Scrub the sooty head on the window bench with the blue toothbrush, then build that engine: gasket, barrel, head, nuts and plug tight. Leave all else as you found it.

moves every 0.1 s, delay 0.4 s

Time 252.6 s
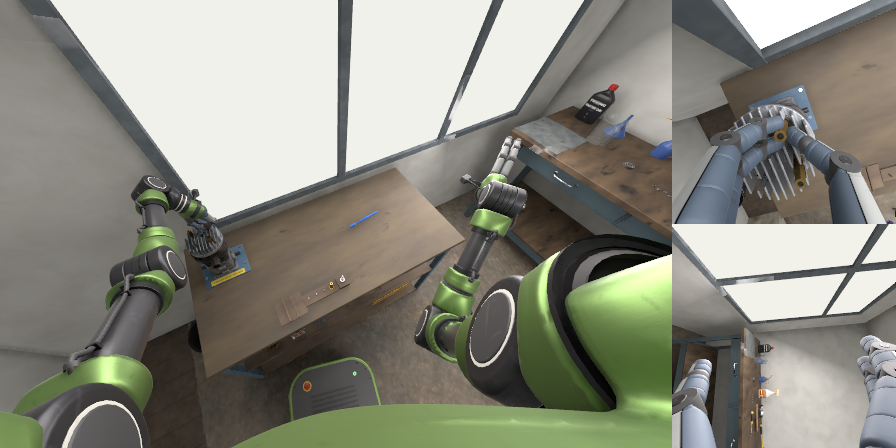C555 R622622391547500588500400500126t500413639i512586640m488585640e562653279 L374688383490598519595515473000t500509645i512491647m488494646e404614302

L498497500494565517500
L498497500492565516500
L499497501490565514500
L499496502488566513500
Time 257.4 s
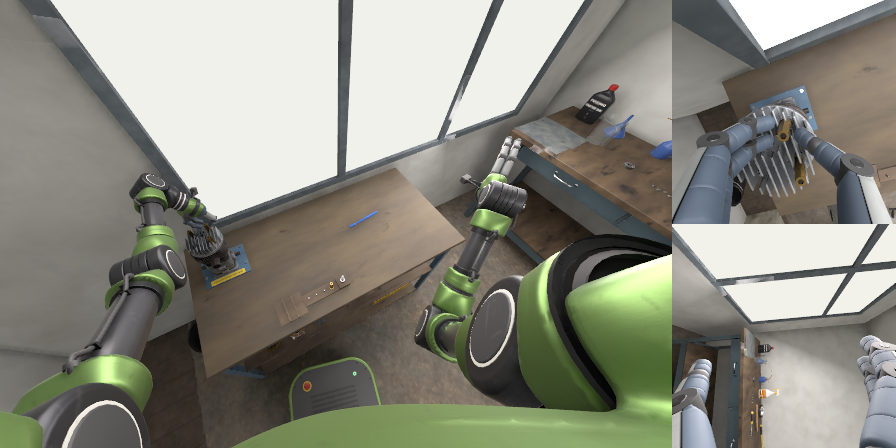C555 R622622391547500588500400500126t500413639i512586640m488585640e562653278 L374686383493599510597504524021t500520645i512482646m488481647e404618299

L500500499498433497500
L500499500499436498500
L501499500500450499500
L501499500500467499500
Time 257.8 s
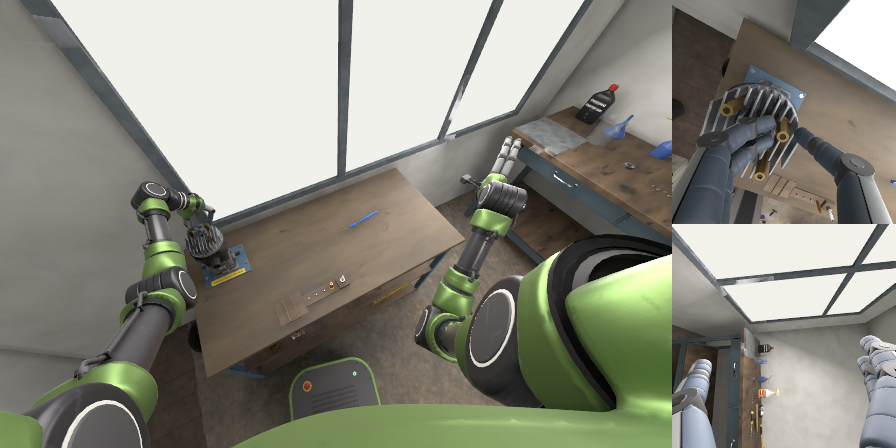C555 R622622391547500588500400500126t500413639i512586640m488585640e562653279 L374687383498600502549499587021t500520645i512482646m488481647e409628291

L500500499500483500500
L500500499
hold
hold
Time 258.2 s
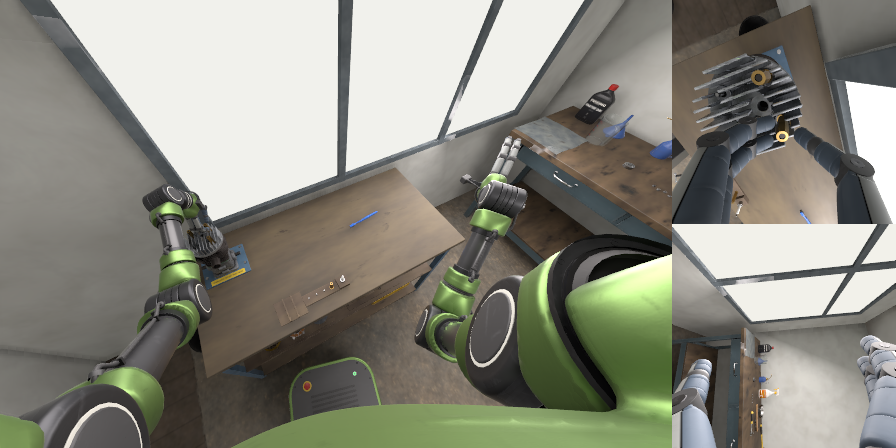C555 R622622391547500588500400500126t500413639i512586640m488585640e562653279 L373687384500600500485500599021t500520645i512482646m488481647e415633288

hold
L500499498500503500500t500496500i500504500m500506499
L500499498500506500500
L500499499500508500500t500496500i500504500m500505500
L500499499501512500500t500496500i500504500m500504500
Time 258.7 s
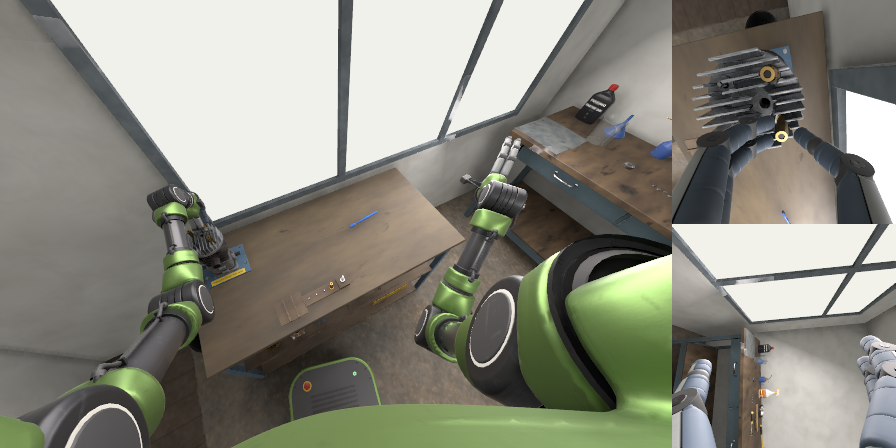C555 R622622391547500588500400500126t500413639i512586640m488585640e562653279 L374687384500600500481500598021t500520645i512482646m488481647e415633288

L501499498501528500500t500496500i500504500m500504500
L501499498501547501500t500496500i500504500m500505500
L501499498502561502500t500501500i500504500m500505500
L501499498503566503500t500501500i500499500m500505500
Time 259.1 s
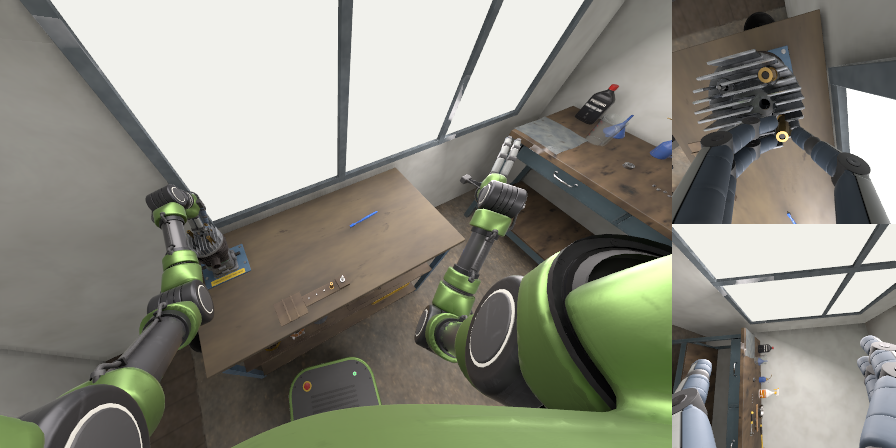C555 R622622391547500588500400500126t500413639i512586640m488585640e562653279 L373687384499600500488500599012t500515645i512486646m488487646e415633288

L501499498504567505500t500499500i500500499m500500499
L501498498505567506500t500493498i500503499m500502499
L501498498505567508500t500488495i500508497m500505497
L501498498505566510500t500487494i500510496m500508496
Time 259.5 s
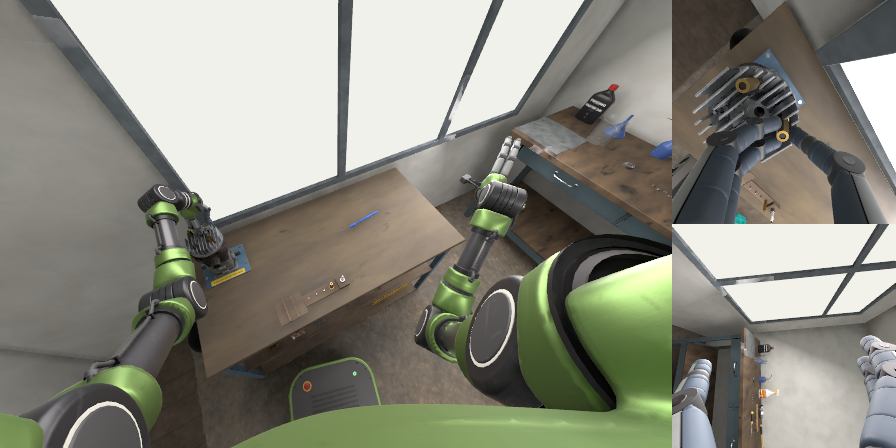C555 R622622391547500588500400500126t500413639i512586640m488585640e562653279 L374687383498600501543500590006t500514646i512490646m488492647e409628291

L500498497504566513500i500510496
L500497497504566515500m500506498
L500497497502566516500i500511496m500504499
L500497498501566517500
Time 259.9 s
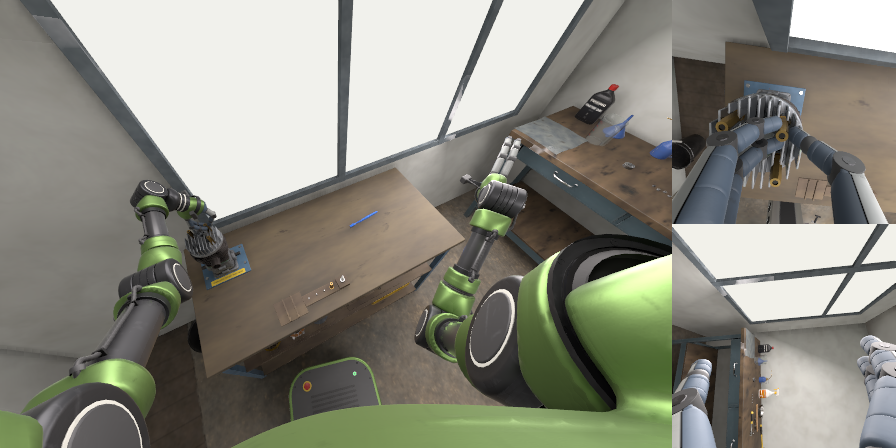C555 R622622391547500588500400500126t500413639i512586640m488585640e562653279 L374688383494599511598504522002t500511645i512489646m488495645e404618298

L499497498498565517500
L499497499496565517500
L499497500494565517500
L499497500492565516500
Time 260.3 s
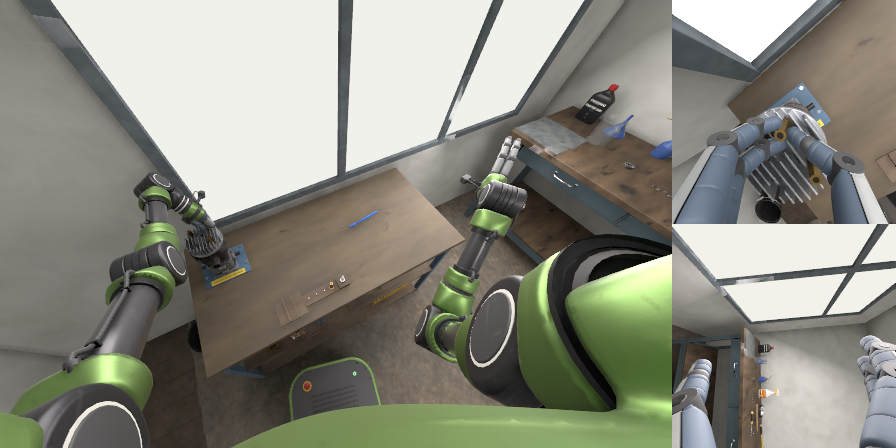C555 R622622391547500588500400500126t500413639i512586640m488585640e562653279 L374688382490597521587519455001t500511644i512489647m488497644e405612304

L499496501489565514500
L499496501487566513500
L500496502487566511500
L500496502487567509500
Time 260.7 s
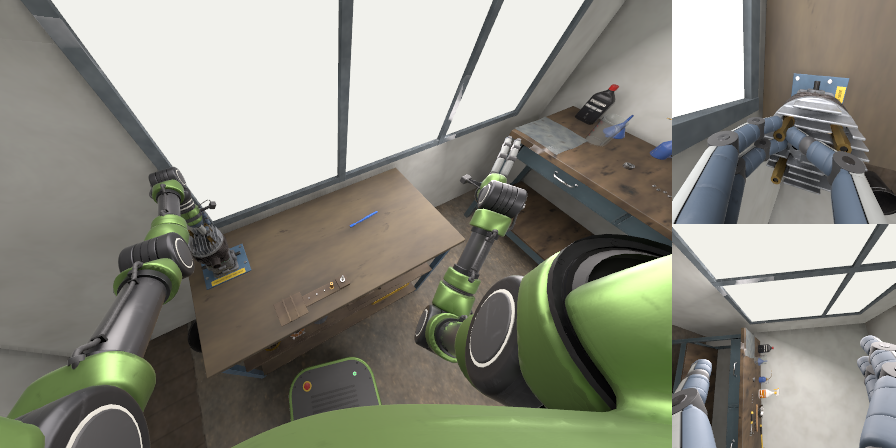C555 R622622391547500588500400500126t500413639i512586640m488585640e562653279 L374688382490596525525527407000t500511644i512490647m488497645e411611307

L500496502488567507500
L501496501489567506500
L501496501490568505500
L501496501492568504500
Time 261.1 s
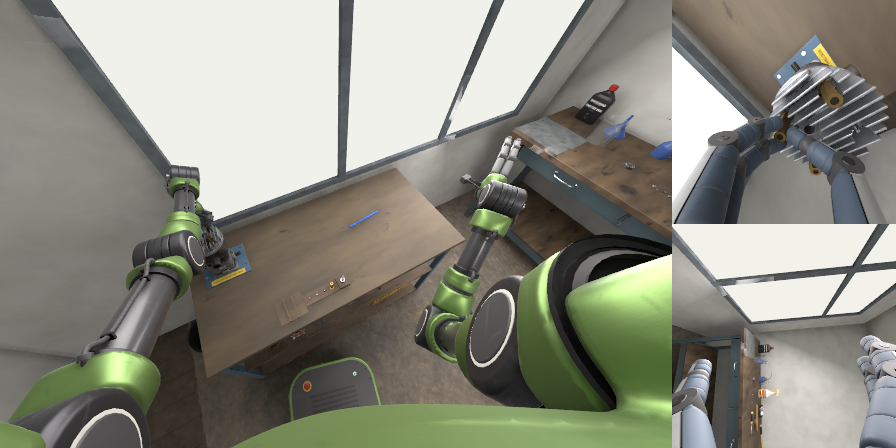C555 R622622391547500588500400500126t500413639i512586640m488585640e563653278 L374687382496599516440510421000t500511644i512491646m488497645e416614307

L501496501493568502500
L501496500495568501500
L501496500496568499500
L501496500498564498500
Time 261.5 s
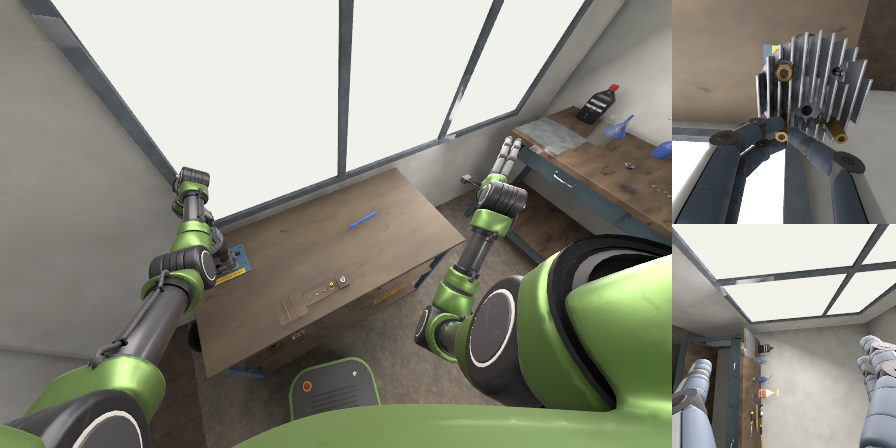C555 R622622391547500588500400500126t500413639i512586640m488585640e563653278 L374687382500600505402501479000t500511645i512492646m488497645e420623300

L500496500500544499500
L500496499501523500500
hold
L500496499
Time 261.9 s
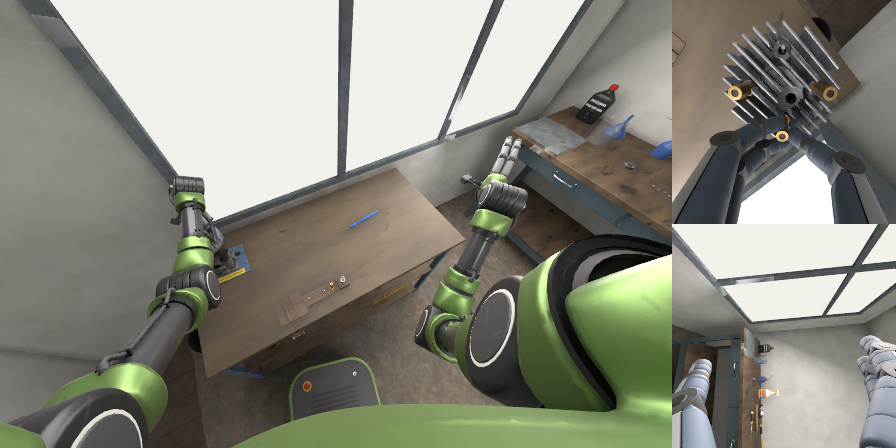C555 R622622391547500588500400500126t500413639i512586640m488585640e563653278 L374687383502600496418504557000t500512645i512492646m488497645e419630293

hold
L500496499501499501500t500492497i500506497m500502499
L500496498501495501500t500497499i500502499m500501500
L500496498502489501500t500501500i500499500m500499500
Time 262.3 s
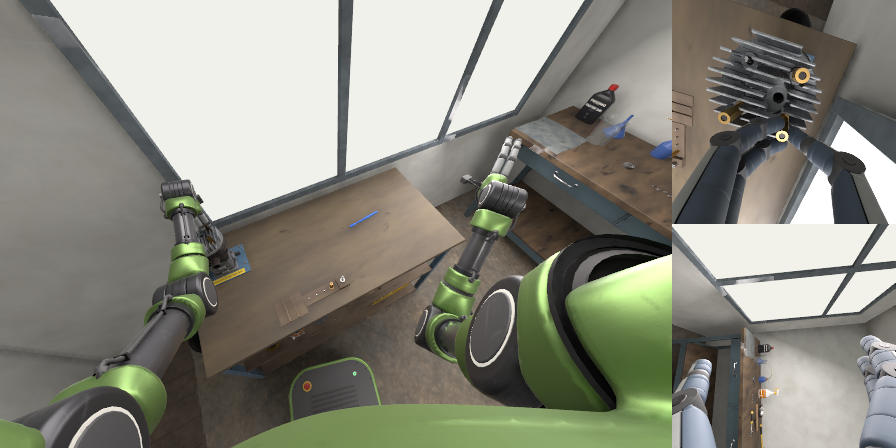C555 R622622391547500588500400500126t500413639i512586640m488585640e562653278 L374687383502600495438505578000t500512645i512492646m488497645e418631292

L500496498502474502500t500502500i500498500m500498500
L500496498503459503500t500503500i500497500m500496500
L499497498504446503500t500503500i500496500m500496500
L499498498505439503500t500506499i500493500m500488500
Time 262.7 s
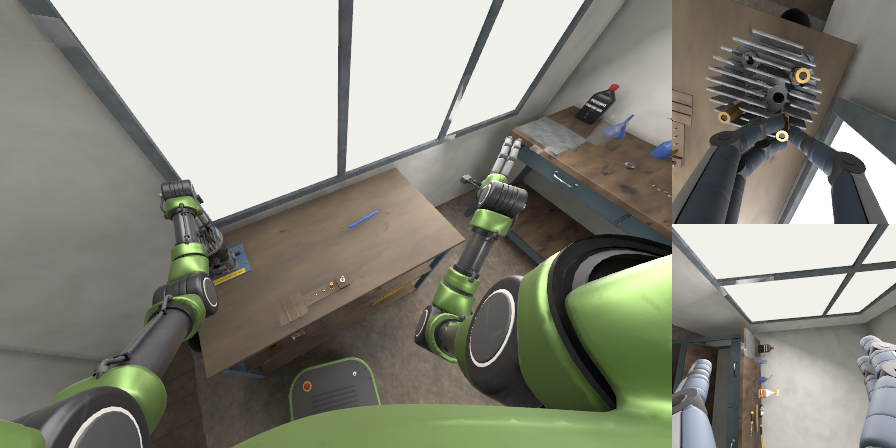C555 R622622391547500588500400500126t500413639i512586640m488585640e562653278 L374687383502600496434505575002t500513645i512491646m488497645e418631292

L499499498506435502500t500505500m500486501
L499498498508433501500t500502500
L500498497509433500500i500497501m500496501
L500497496510433499500
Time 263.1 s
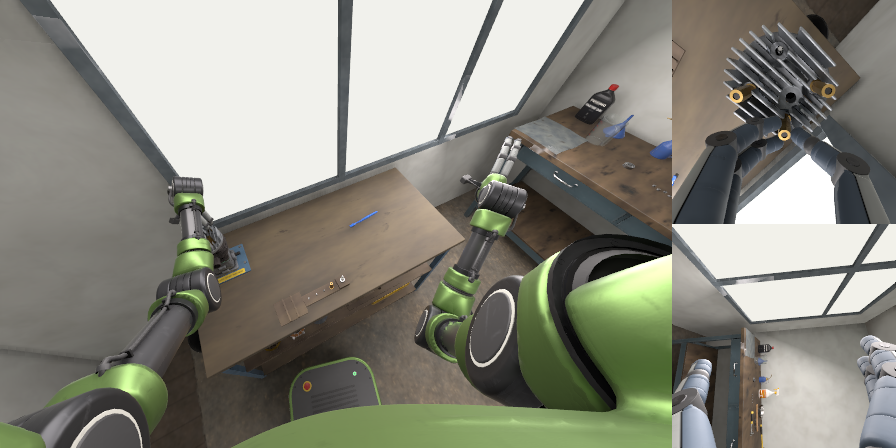C555 R622622391547500588500400500126t500413639i512586640m488585640e562653279 L373687383501600500404501527012t500518645i512487646m488490645e419628296

L501497496512434497500m500502500
L500497496513434495500
L500497496514434493500m500501500
L501497496513435491500
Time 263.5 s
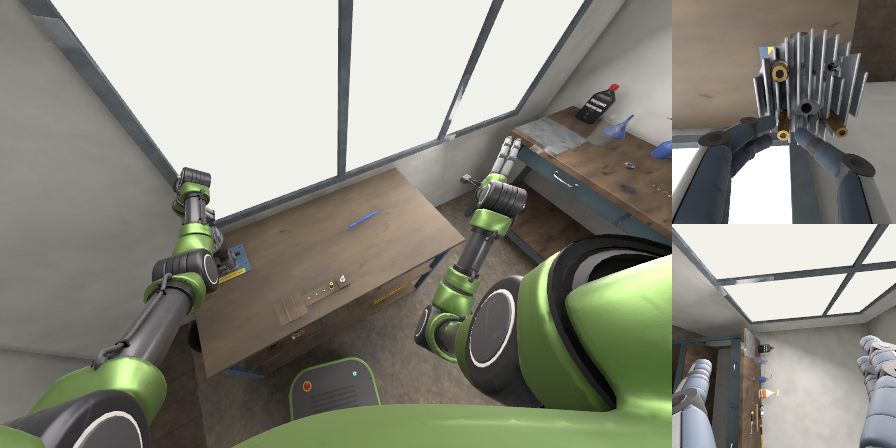C555 R622622391547500588500400500126t500413639i512586640m488585640e562653278 L374686383496599512420504440021t500520645i512482647m488481646e418619304

L501498496512435489500
L501497497511435487500
L501498498509436485500
L501498498507436484500
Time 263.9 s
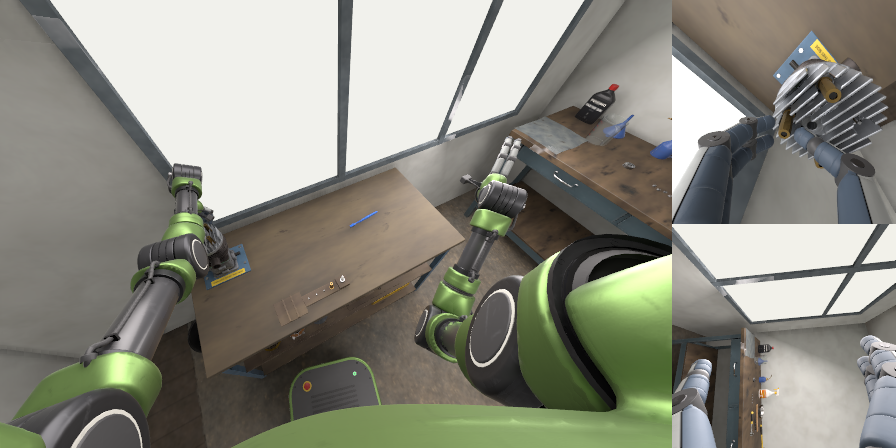C555 R622622391547500588500400500126t500413639i512586640m488585640e562653278 L374686382491597522477520405021t500520645i512482647m488482646e414613307

L500499499504436483500
L500499499502435483500
L500500500500435483500
L501501500498434483500
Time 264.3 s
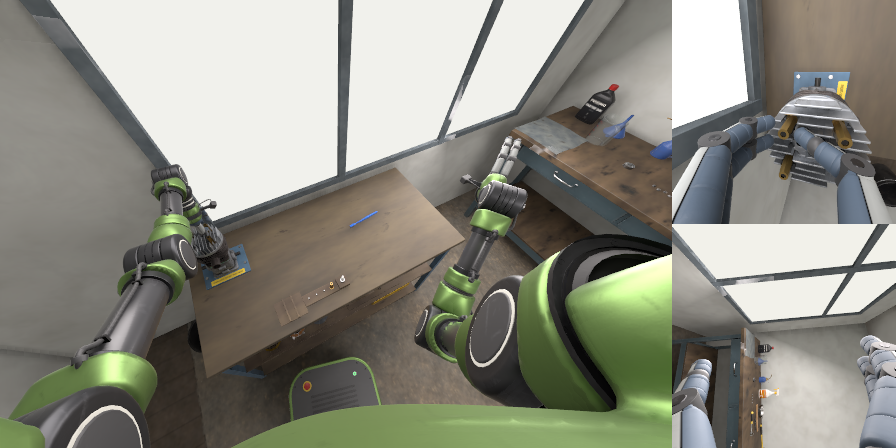C555 R622622391547500588500400500126t500413639i512586640m488585640e562653278 L374686382488596525562527426021t500520645i512482647m488482646e408612305

L500500500497434485500
L500501499496434486500
L500501499496434489500
L501501500496434490500
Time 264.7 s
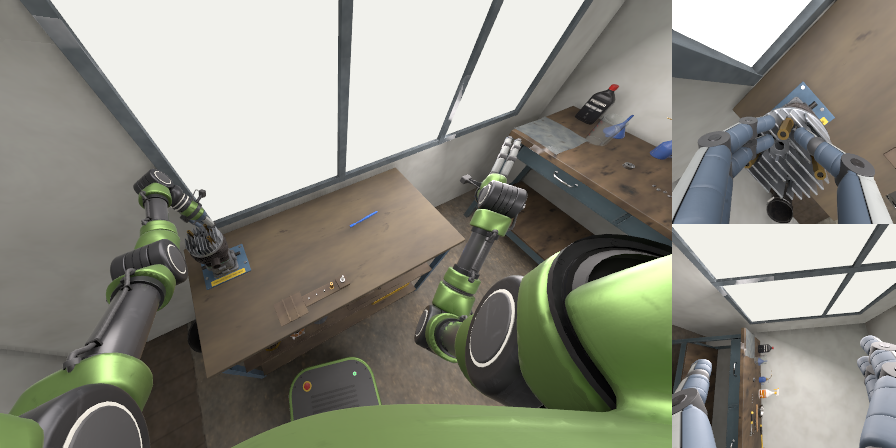C555 R622622391547500588500400500126t500413639i512586640m488585640e562653278 L374686383490598517598512485020t500520645i512482647m488482646e404614302

L501500500497434493500
L501500500498433495500
L500500499498433497500
L500500500499436497500
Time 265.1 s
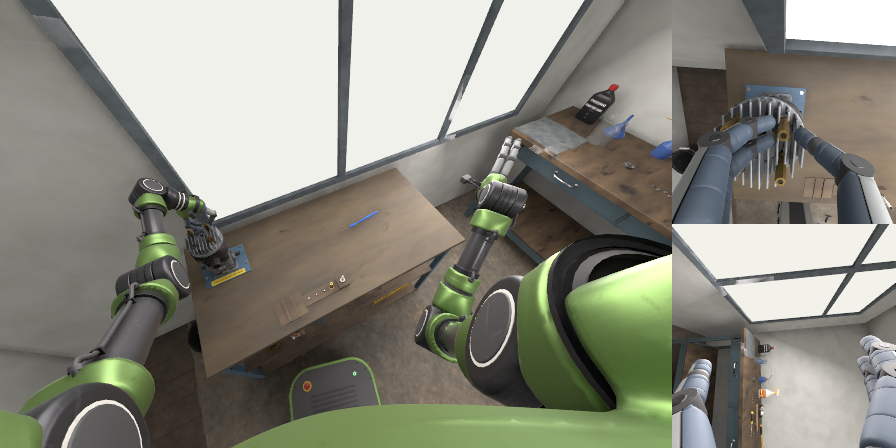C555 R622622391547500588500400500126t500413639i512586640m488585640e562653278 L374687383496600505580500560020t500520645i512482647m488482646e406623295

L500499500500450498500
L501499500501467499500
L500500499500483500500
hold
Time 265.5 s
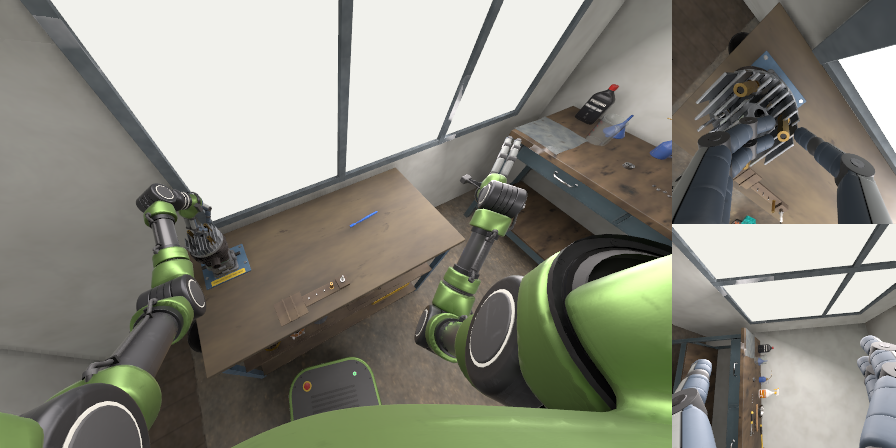C555 R622622391547500588500400500126t500413639i512586640m488585640e562653279 L373687383499600500512500599020t500520645i512482647m488482646e413632289

hold
hold
hold
L500499499500503500500t500496500i500506499m500505500
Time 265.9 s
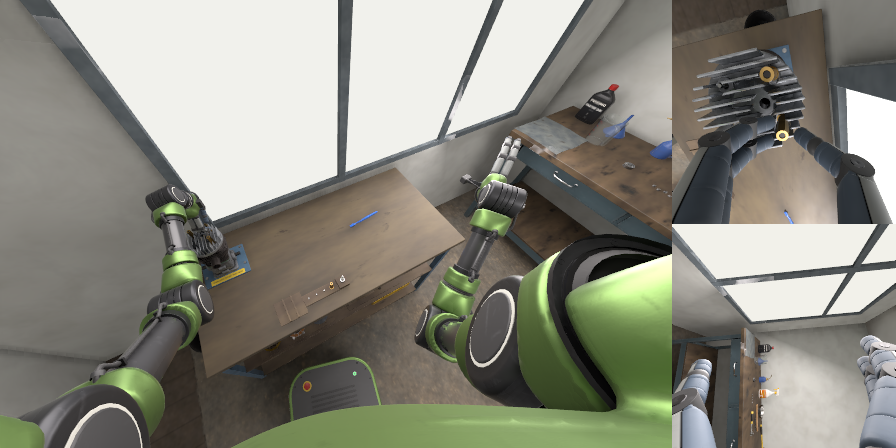C555 R622622391547500588500400500126t500413639i512586640m488585640e562653279 L373687384500600500482500598020t500520645i512482647m488482646e415633288

L501499499500506500500
L500499499500508500500t500496500i500505500m500505500
L501499498501512500500t500496500i500504500m500505500
L500499498501528501500t500496500i500504500m500505500
L501499498501547502500t500496500i500505500m500505500
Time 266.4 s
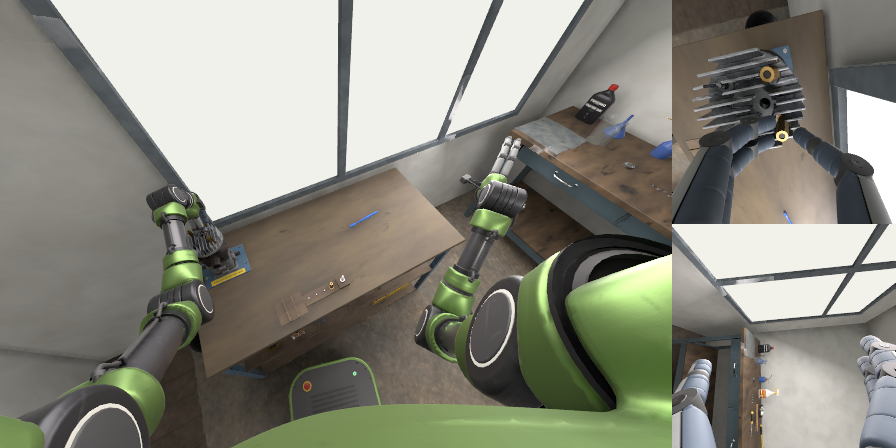C555 R622622391547500588500400500126t500413639i512586640m488585640e562653279 L373687384500600500484500599014t500517645i512486646m488485646e415633288

L501499498502560503500t500501500i500499500m500505500
L501499498503566503500i500499500m500505500
L501499498504567504500t500497499i500503499m500501499
L501498498505567506500t500491497i500508498m500504498
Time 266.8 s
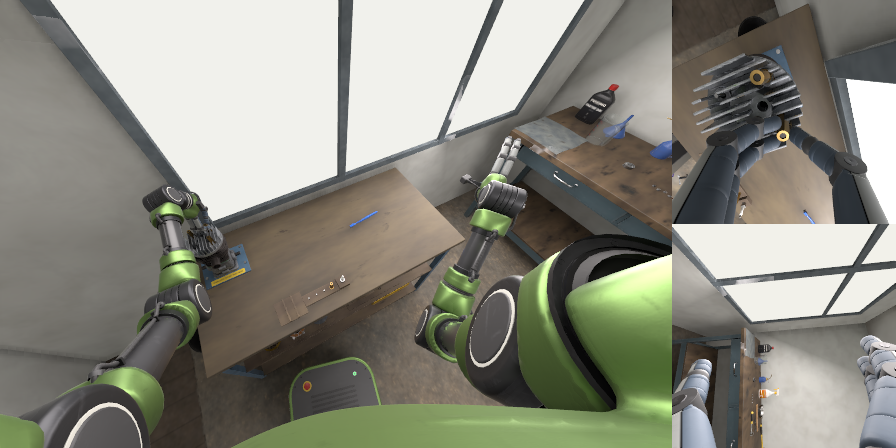C555 R622622391547500588500400500126t500413639i512586640m488585640e562653279 L374687383498600500524500597005t500513645i512490647m488491647e413632289

L501498498505567508500t500487495i500511496m500506496
L501498498505567510500i500511495m500507496
L501497497504566512500t500488495i500512495
L500497497503566514500m500503499
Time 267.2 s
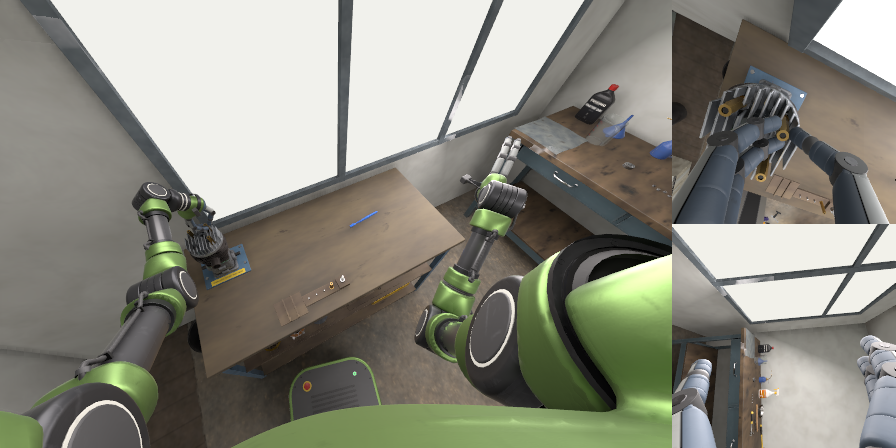C555 R622622391547500588500400500126t500413639i512586640m488585640e562653279 L374687383495600506581500558004t500513645i512490647m488494646e406623295

L500497497502566516500
L500497498501566517500
L500497498499565517500i500511495m500503498
L499497499496565517500
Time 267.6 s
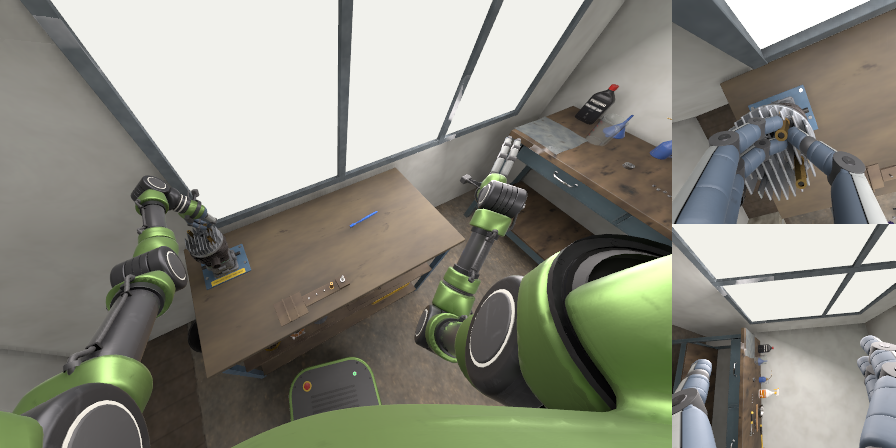C555 R622622391547500588500400500126t500413639i512586640m488585640e562653279 L374688382491598517598512483000t500511644i512490647m488498644e404614301

L499497499494565517500
L499496500492565516500
L499496501489565515500
L500496501487566513500
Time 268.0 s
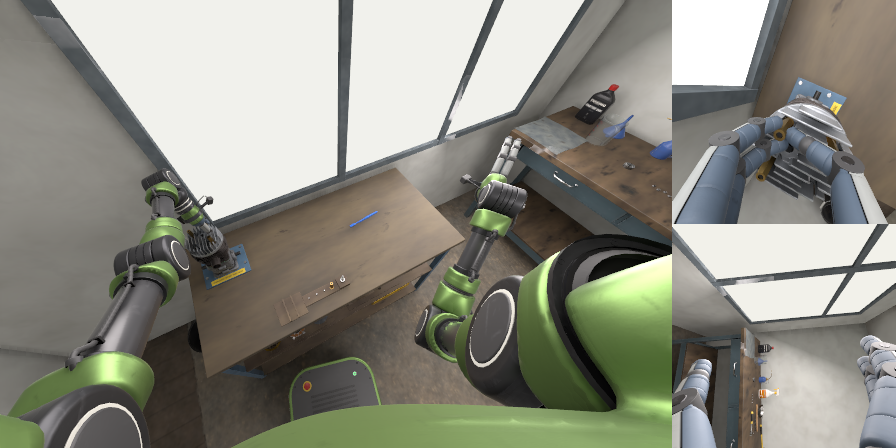C555 R622622391547500588500400500126t500413639i512586640m488585640e562653279 L374688382490596525553527419000t500510644i512490647m488499643e408611306

L500496502487566511500
L501496502487567509500
L501496501488567508500
L501496501488567507500
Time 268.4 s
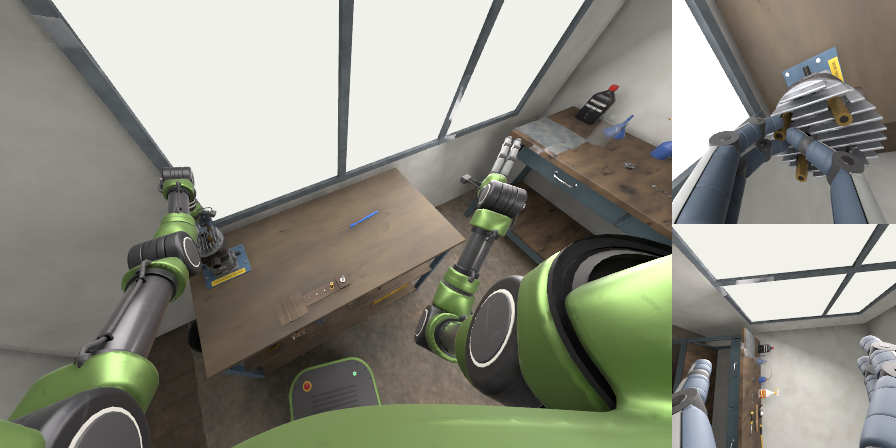C555 R622622391547500588500400500126t500413639i512586640m488585640e563653278 L374688382494598520466517407000t500510644i512491646m488500643e413611308

L501497501490567505500m500499501
L502497500491568503500
L502497500493568502500
L502498500495568501500
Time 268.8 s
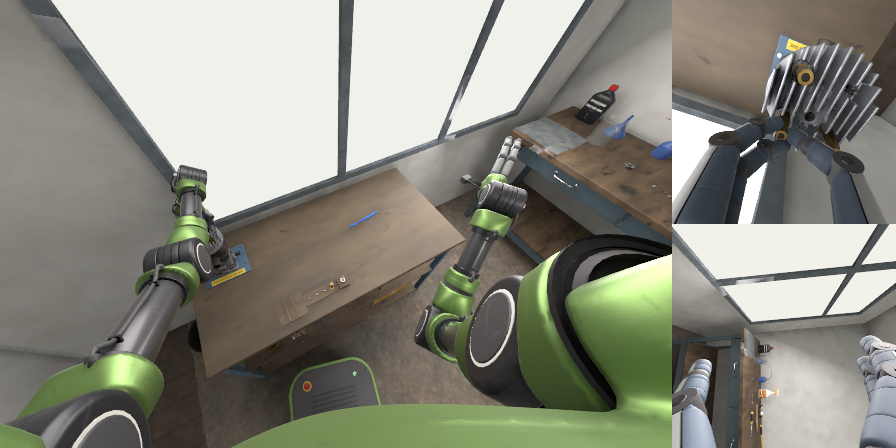C555 R622622391547500588500400500126t500413639i512586640m488585640e563653278 L373687382499600510413504450000t500510644i512490646m488501642e418618304

L502498499496568499500
L501497499497564498500
L501497499499545499500
hold
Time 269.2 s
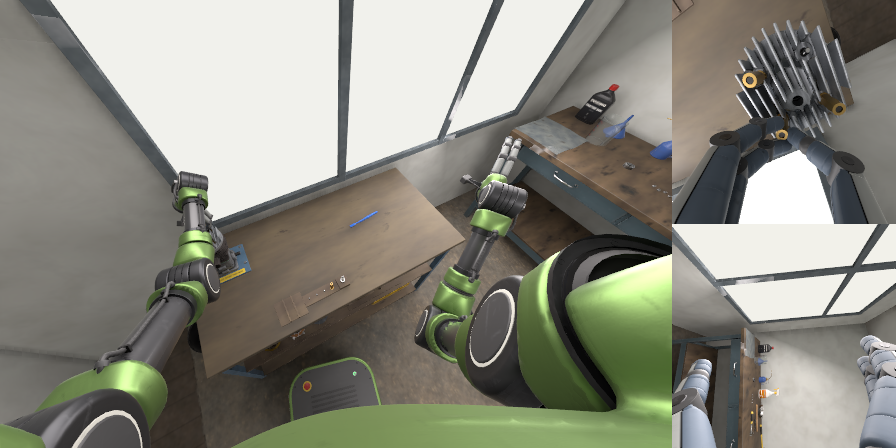C555 R622622391547500588500400500126t500413639i512586640m488585640e563653278 L374687383501600498408502539000t500511645i512492646m488502642e420628296

Lm500499501
hold
hold
L500497498501495501500
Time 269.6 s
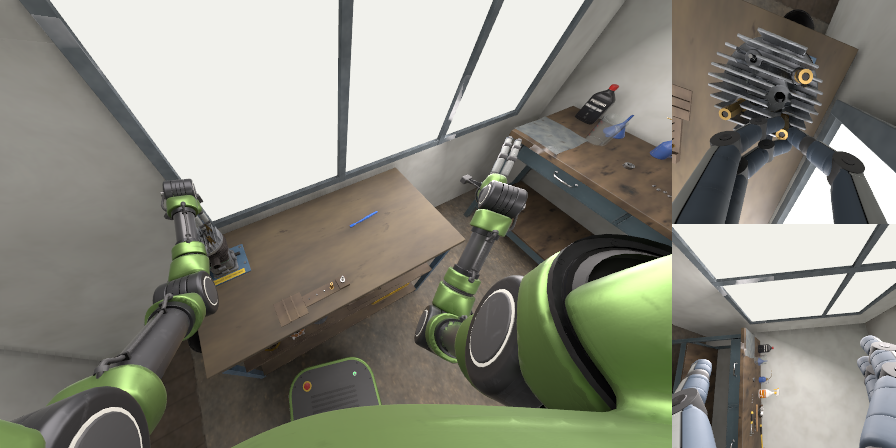C555 R622622391547500588500400500126t500413639i512586640m488585640e563653278 L374687383502600495437505577000t500511645i512492646m488502642e418631292

L500497498501489501500t500493497i500505498m500494502
L500497497502474502500t500502500i500496500m500486504
L500497497503459502500t500507500i500491500m500481504
L501497496504446503500t500508501i500490500m500480505
L500498496505438503500t500507501i500492500m500480504
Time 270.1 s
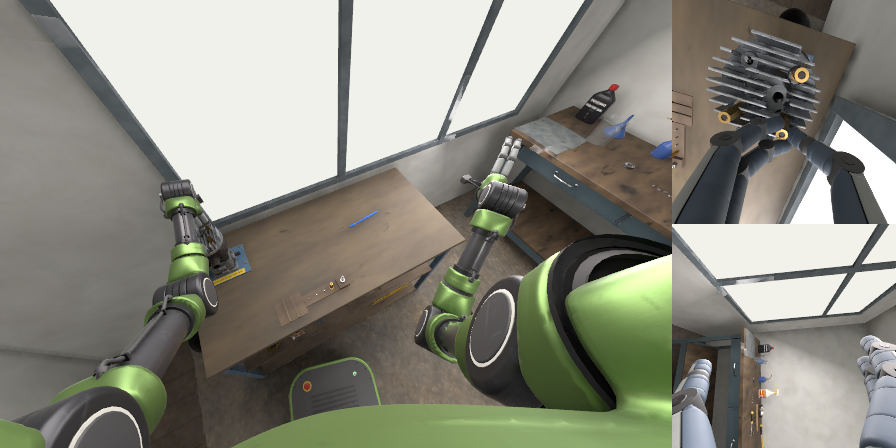C555 R622622391547500588500400500126t500413639i512586640m488585640e562653278 L374687383502600496436504576000t500511645i512492646m488502642e418631292

L499498497507434503500t500503500i500497500m500491501
L499498499508433502500t500501500m500498500
L499499498509433500500m500502500
L499498498510433498500t500499500
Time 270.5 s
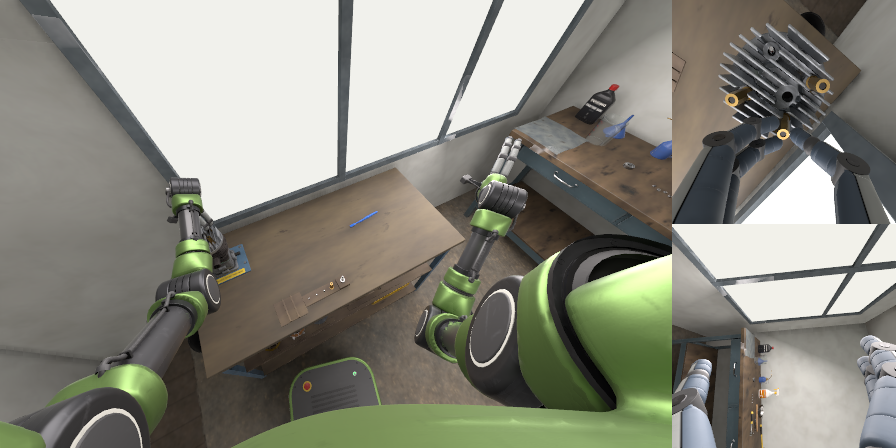C555 R622622391547500588500400500126t500413639i512586640m488585640e562653278 L374687383501600499407502537017t500518645i512483646m488485646e420628296

L500497496512434496500m500502500
L501496495513434495500
L501496495513434493500
L501496496513435491500
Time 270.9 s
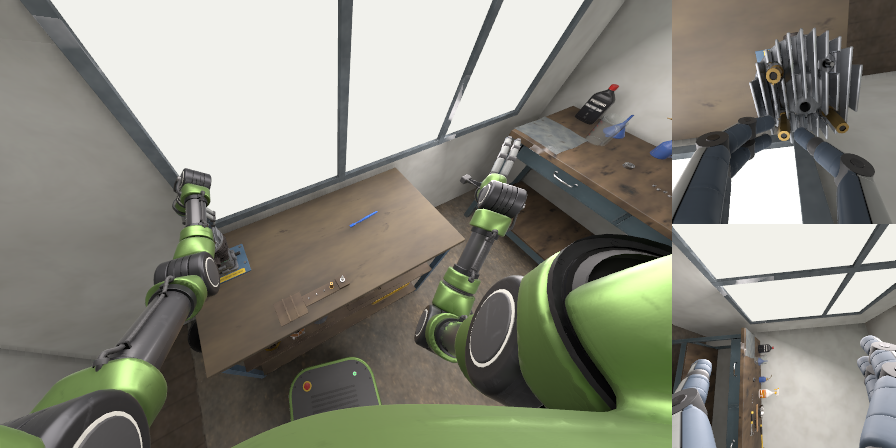C555 R622622391547500588500400500126t500413639i512586640m488585640e562653278 L374687383497599511414503449021t500520645i512481646m488481647e418619304

L500497497512435489500
L501498497511436487500
L500498498509436485500
L501499498507436484500
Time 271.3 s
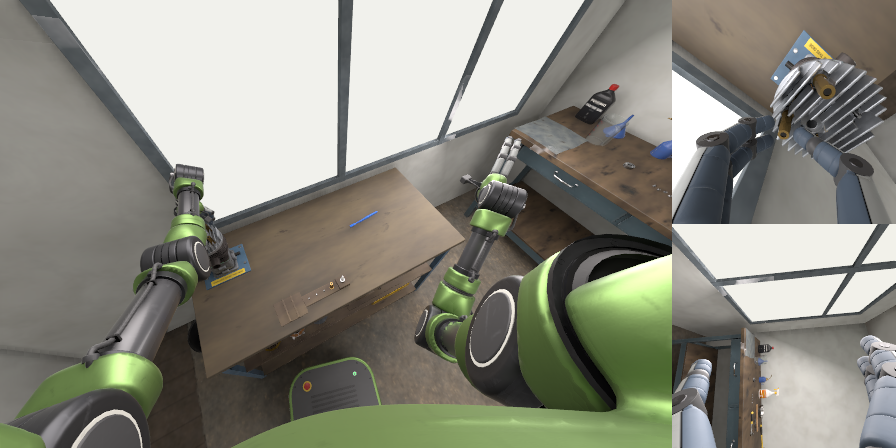C555 R622622391547500588500400500126t500413639i512586640m488585640e562653278 L374686382491597522478520405020t500519645i512481646m488482647e414613307

L500499499504435483500
L501500499501435483500
L500500500499435483500
L501500500498435483500
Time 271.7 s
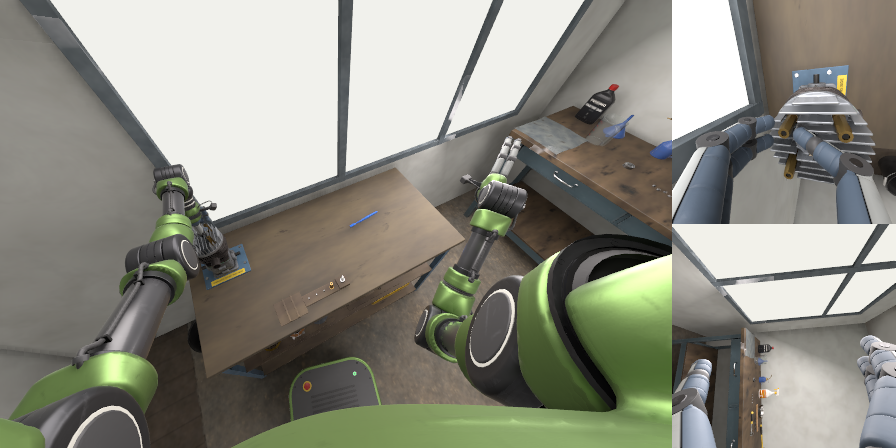C555 R622622391547500588500400500126t500413639i512586640m488585640e562653278 L374686382488596526545528415020t500519645i512481646m488482647e408613305

L500500500497434485500
L500500500497434487500
L500501499496434489500
L501501499497434490500
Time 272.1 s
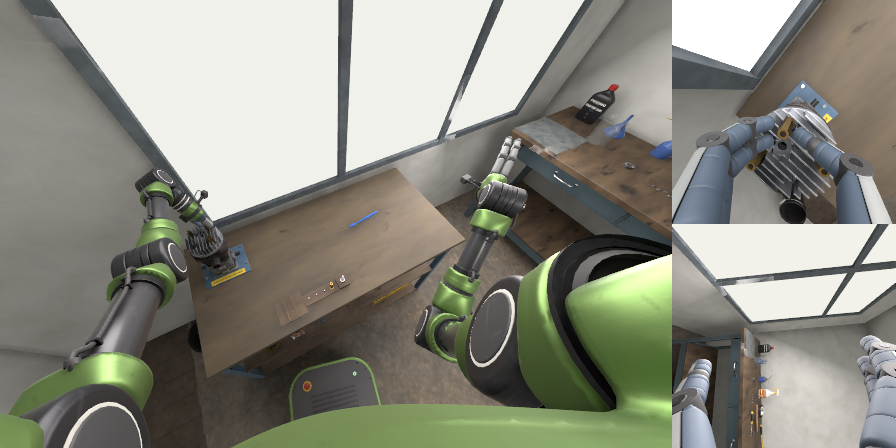C555 R622622391547500588500400500126t500413639i512586640m488585640e562653278 L374686383490598518596515475020t500519645i512481646m488482647e404614302

L501501499497433492500
L501500500498433494500
L500500500498433496500
L500499500499436498500
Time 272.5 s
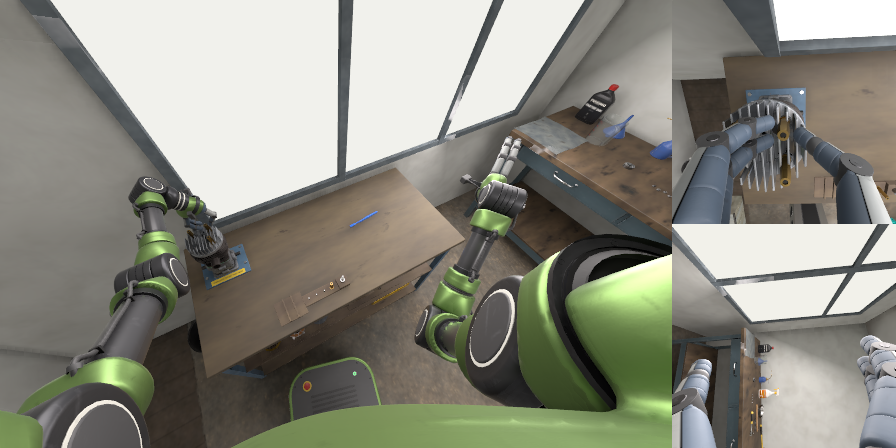C555 R622622391547500588500400500126t500413639i512586640m488585640e562653278 L374686383495600507585501552020t500519645i512481646m488482647e406623295

L500500500499450499500
L501500500500467500500
L500500499500483500500
hold
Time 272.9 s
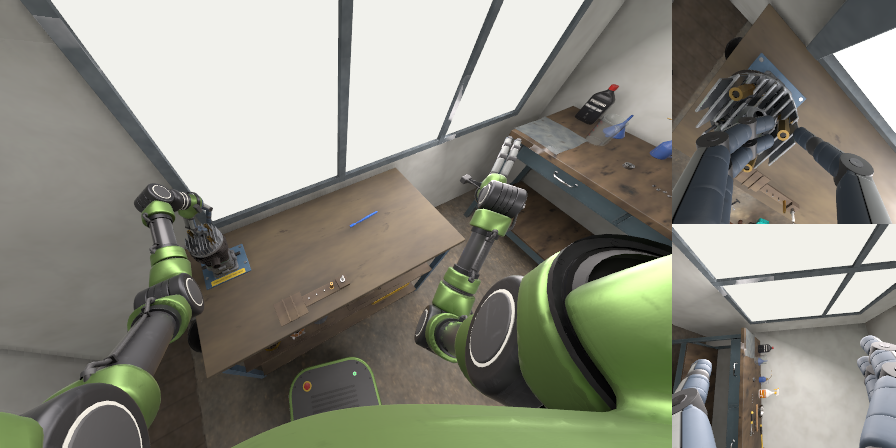C555 R622622391547500588500400500126t500413639i512586640m488585640e562653279 L374687383499600501521500598020t500519645i512481646m488482647e413632289

hold
hold
hold
L500499499500503500500t500496500i500504500m500505500
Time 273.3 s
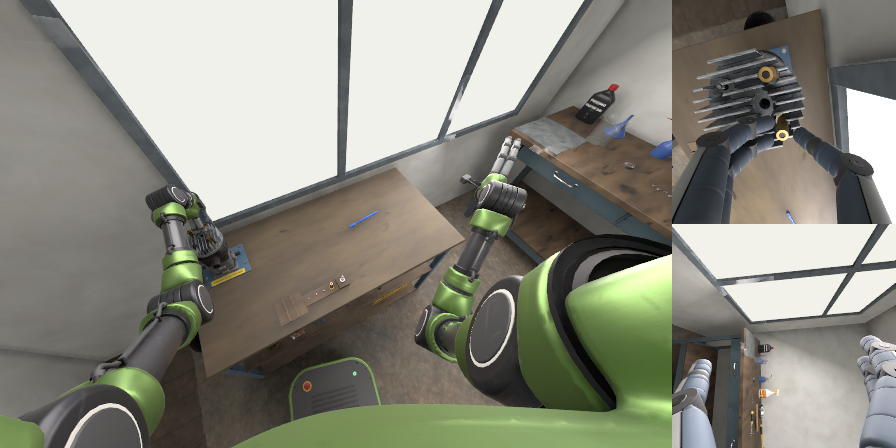C555 R622622391547500588500400500126t500413639i512586640m488585640e562653279 L373687383500600500482500598020t500519645i512481646m488482647e415633288

L500499499500506500500
L500499499500508500500t500496500i500504500m500505500
L501499499501512500500t500496500i500504500m500505500
L501499498501528501500t500496500i500504500m500505500
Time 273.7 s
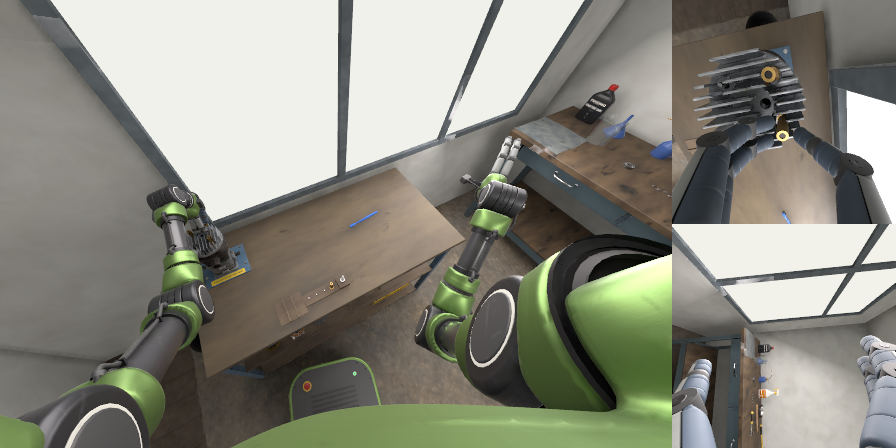C555 R622622391547500588500400500126t500413639i512586640m488585640e562653279 L374687383500600500483500599016t500517645i512483646m488484647e415633288

L501499498501547501500t500496500i500504500m500505500
L501499498502561502500t500501500i500504500m500506500
L501499498503566503500i500505500m500503500
L501498498504567504500t500493497i500504498m500504498
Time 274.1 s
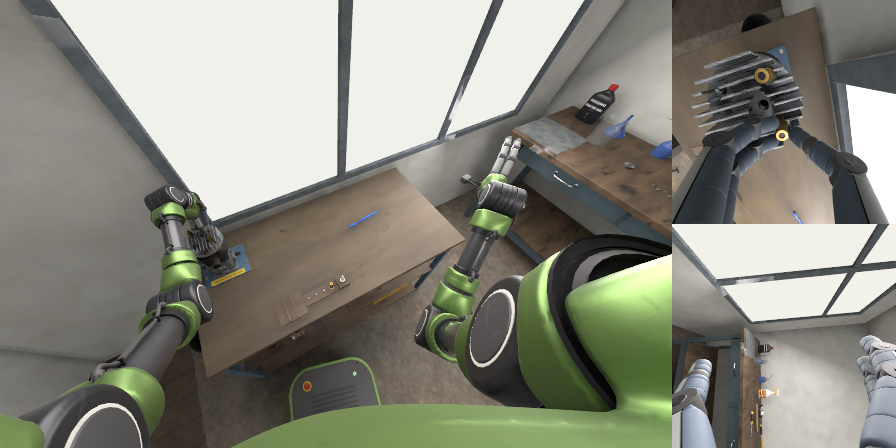C555 R622622391547500588500400500126t500413639i512586640m488585640e562653279 L374687383499600500506500600007t500513646i512488646m488490647e414633288

L501498498504567506500t500486494i500508496m500508495
L501498497505567508500t500482492i500511494m500511494
L501498497505567510500
L501497496504566512500
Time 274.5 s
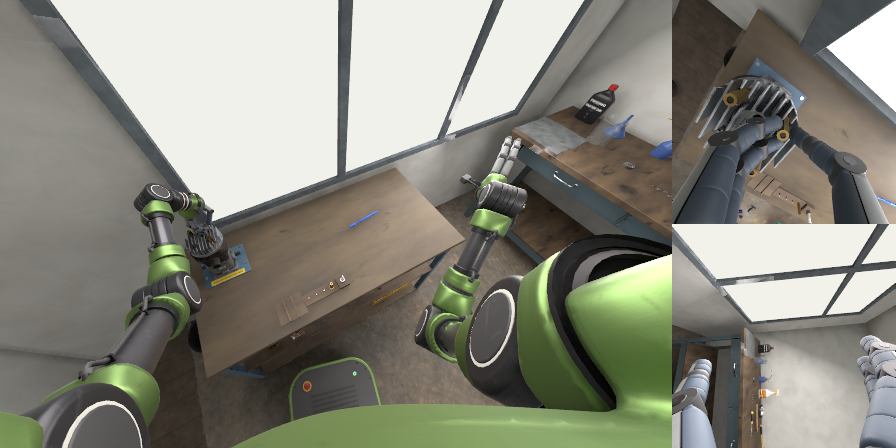C555 R622622391547500588500400500126t500413639i512586640m488585640e562653279 L374687383496600505575500566003t500512645i512491646m488494646e408626293

L501497497504566514500i500509496
L500497497502566516500i500510496
L500497497501566517500
L499497498498565517500
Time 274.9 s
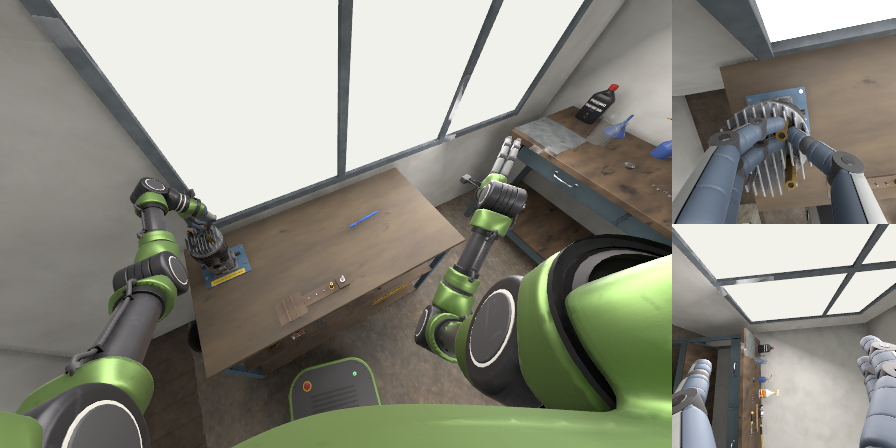C555 R622622391547500588500400500126t500413639i512586640m488585640e562653279 L374688383492599514600508502000t500510644i512492645m488494646e404616300

L499497498496565517500
L499497499494565516500t500487494i500512494
L499497500492565515500
L499496500489565514500
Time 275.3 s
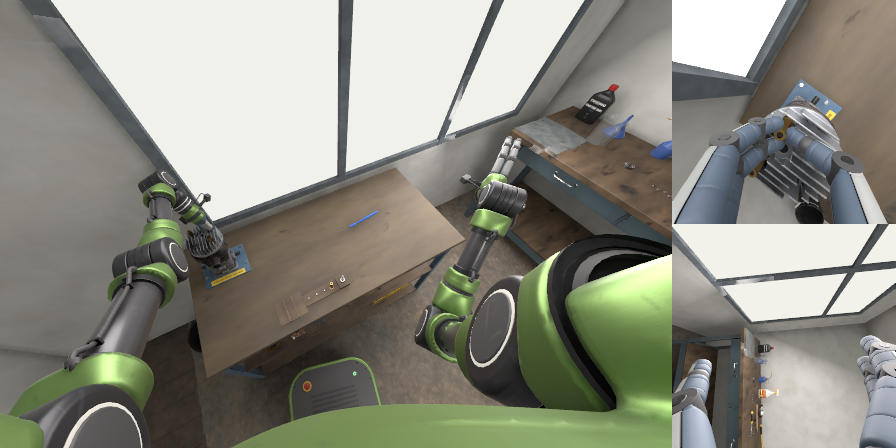C555 R622622391547500588500400500126t500413639i512586640m488585640e562653279 L374688382489596524568525431000t500509644i512491646m488495646e407612304

L499496501488565513500
L499496501487566511500
L500496501487566509500i500510496m500511494
L500496502487567508500
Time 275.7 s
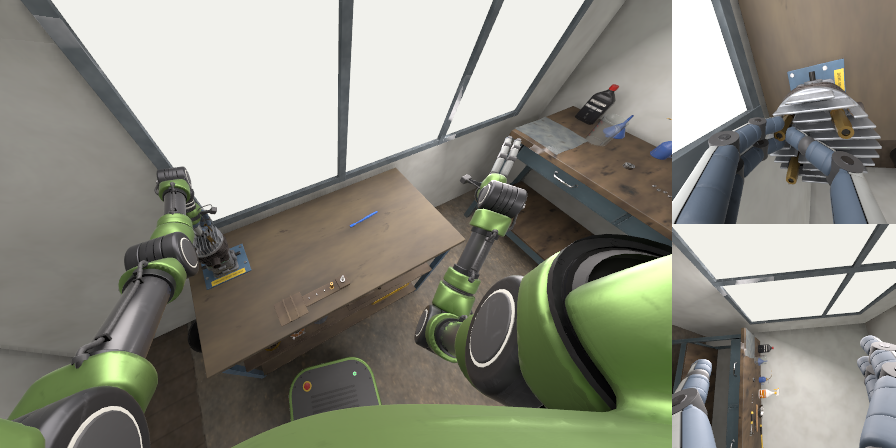C555 R622622391547500588500400500126t500413639i512586640m488585640e563653279 L374688382492597524495523403000t500509644i512492645m488494646e412611307

L500496501488567506500
L501496501490568505500
L501496501492568503500
L501496500494568502500
